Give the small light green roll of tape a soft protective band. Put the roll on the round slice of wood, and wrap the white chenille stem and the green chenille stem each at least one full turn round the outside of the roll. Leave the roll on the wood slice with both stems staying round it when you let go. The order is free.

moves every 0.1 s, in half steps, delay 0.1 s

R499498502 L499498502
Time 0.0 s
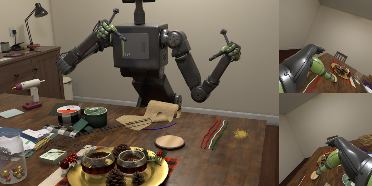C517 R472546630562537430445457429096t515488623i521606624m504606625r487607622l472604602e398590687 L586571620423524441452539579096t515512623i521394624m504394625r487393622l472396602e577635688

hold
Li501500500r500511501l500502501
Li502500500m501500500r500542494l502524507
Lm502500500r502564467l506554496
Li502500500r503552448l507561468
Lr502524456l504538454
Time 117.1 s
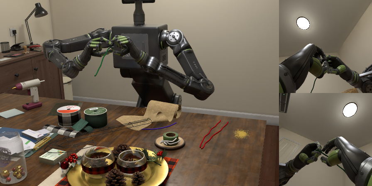C517 R463561636599500484499400494017t515531624i524563625m506562625r490540566l478539560e378572704 L463560641404500472500600500000t517464607i520450608m507456568r490458560l479460555e575621656

hold
hold
R501498503
hold
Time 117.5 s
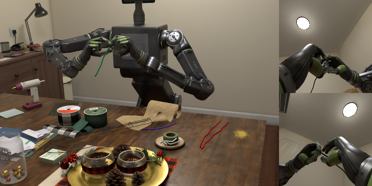C517 R462560635599500484499400494017t515531624i524563625m506562625r490540566l478539560e378571704 L463560641404500472500600500000t517464607i520450608m507456568r490458560l479460555e575621656

Rt500501500m500499500
Rt500505500i500496500m500495500
Rt500505500
Rt500505500m500495500
Rt500505500i500496500m500495500
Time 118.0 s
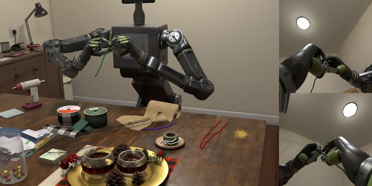C517 R462560635599500484499400494010t515535625i524560625m506559625r490540566l478539560e378571704 L463560641404500472500600500000t517464607i520450608m507456568r490458560l479460555e575621656

Rt500505500i500496500m500495500
Rt500505500i500496500m500494500
Rt500506499i500496500m500494499
Rt500508499i500495500m500493499
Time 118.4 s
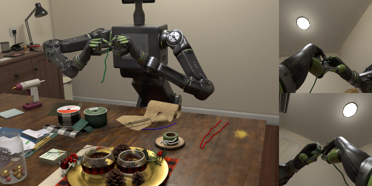C517 R462560635599500484499400494002t515538625i524556625m506554626r490540566l478539560e378571704 L463560641404500472500600500000t517464607i520450608m507456568r490458560l479460555e575621656

Rt500504499i500495500m500493499
Ri500494500m499497499
Ri499493499
Rt500508498i499497499m499494498
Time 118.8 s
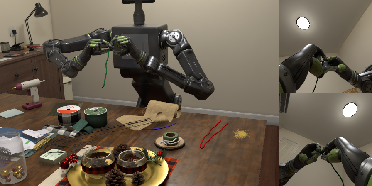C517 R462560635599500484499400494001t515536626i525553626m507552627r490540566l478539560e378571704 L463560641404500472500600500000t517464607i520450608m507456568r490458560l479460555e575621656

Rt500511497i498496498m500492497r500500498l501500498
Rr500500497
Rt501513497l501500497
Ri499497499r500500497
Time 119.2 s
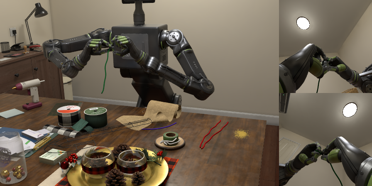C517 R462560636599500484499400494000t515536626i524551626m507550627r490540564l479539558e378571704 L463560641404500472500600500000t517464607i520450608m507456568r490458560l479460555e575621656

Rl500500498 Lt501496498i500504497
Rr500501498l500500498 Lt501495498m500500499r499500499l500499499
Rr500501498l500501498 Lm500499498r499500498l500499498
Li501504497r500499498
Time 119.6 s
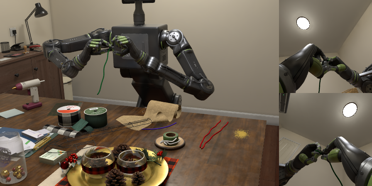C517 R462560636599500484499400494000t515537626i524551626m508551627r490540562l479540556e378571704 L463560641404500472500600500000t517464607i519451608m507456567r490458560l478460555e575621656

Rr500501499 Lm500500498r500499498
hold
hold
hold
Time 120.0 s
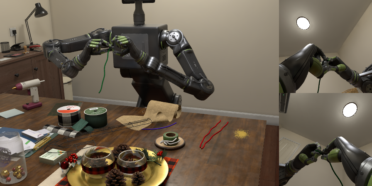C517 R462560636599500484499400494000t515537626i524551626m508551627r490541560l479540554e378571704 L463560641404500472500600500000t517464607i520451608m507456565r490458558l478459553e575621656

hold
hold
hold
hold
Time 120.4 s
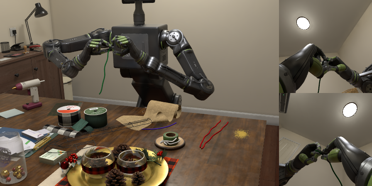C517 R462560636599500484499400494000t515537626i524551626m508551627r490541560l479540554e378571704 L463560641404500472500600500000t517464607i520451608m507456565r490458558l478459553e575621656

hold
hold
hold
hold
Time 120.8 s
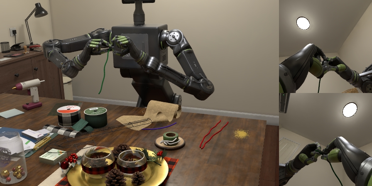C517 R462560636599500484499400494000t515537626i524551626m508551627r490541560l479540554e378571704 L463560641404500472500600500000t517464607i520451608m507456565r490458558l478459553e575621656

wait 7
Ll500500499
Lt501496498i501502498m500500501l501500500
Lt500502499i499493499m499499503r500502503l500500502
Lt500507501i498485500m499501507r500501503l501502506
Lt500509501i497483501m500501508r500502507l500501504
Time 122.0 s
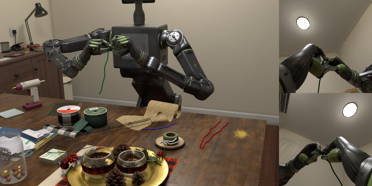C517 R462560635599500484499400494000t515537626i524551626m508551627r490541560l479540554e378571704 L463560641404500472500600500001t517466606i519444607m506456568r490459560l478460555e575621656

Lt500509501i498489501
Lt500505499m500500502r500501505l500500502
Lt500501499m500500501r500500502l501501502
Ll501501502
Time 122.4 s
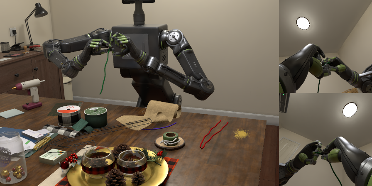C517 R462561635599500484499400494000t515537626i524551626m508551627r490541560l479540554e378571704 L463560641404500472500600500014t517474606i517433608m506457573r490460566l478461558e575621656

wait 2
L502498501
L505498503
L512498504
L518498505
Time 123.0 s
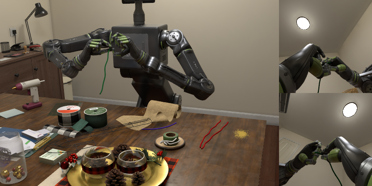C517 R462560635599500484499400494000t515537626i524551626m508551627r490541560l479540554e378571704 L464560641404500472500600500013t517473606i517433608m507457574r490460566l479461559e575621656

L522498505
L522498505
L516498504
hold
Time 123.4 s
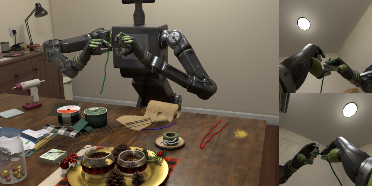C517 R462560636599500484499400494000t515537626i523551626m508551627r490541560l479540554e378571704 L468560641404500472500600500013t517473606i517433608m507457574r490460566l479461559e579621659

hold
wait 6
Lt501503505i500495507m499500506
Lt501514515i500482516m499496523
Lt502527517i502470516m498473543
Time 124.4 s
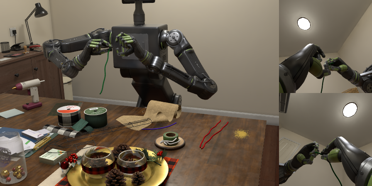C517 R462560635599500484499400494000t515537626i523551626m508551627r490541560l479540554e378571704 L468560641404500472500600500015t517474607i517432610m506457575r490460566l479461559e580621660

Lt497534511i506469508m500450543
Lt498525503i505483502m499442527
Lt497513499i504494500m502467508
Lt499504499i502497499m501481500
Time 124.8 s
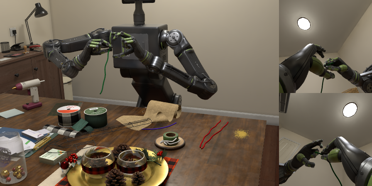C517 R462560635599500484499400494000t515537626i523551626m508551627r490541560l479540554e378571704 L468560641404500472500600500089t516508624i521397625m505412625r490460566l479461559e580621660

hold
L504496502t500494501i501506500m501507500
L512496495t500489501i501510500m501512500
L522498489t500486501m500512500
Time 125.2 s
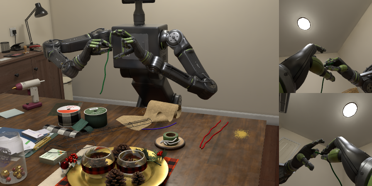C517 R462560635599500484499400494000t515537626i523551626m508551627r490541560l479540554e378571704 L468560641404500472500600500096t515511623i523398626m506396625r490460566l479461559e580621660

R497498505496498500500 L529498483t500487500i500510500m500512500
R495496509493496501500 L532498478500502500500t500488500i500511500m500512500
R494494512490494502500 L528502467500508500500t500488500i500511500m500512500
R493494514488494501500 L521508455500512500500t500488500i500510500m500512500
